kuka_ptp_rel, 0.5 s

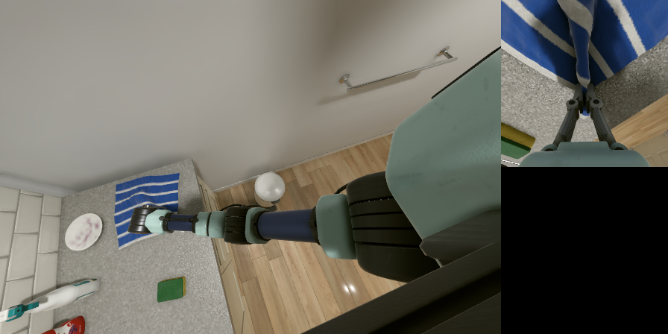R joints 22 31 59 0 -90 27, 479 -195 926, 0 0 -100, -76 -65 0, 3. Torso joints 439. Base. Camera 182 -53 1696, -12 -35 -93, -94 33 0

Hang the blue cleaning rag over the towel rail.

PTP_REL {A1 -0.10, A2 -0.41, A3 4.15, A4 -0.20, A5 -3.42, A6 0.09}
GRIP(0.0)
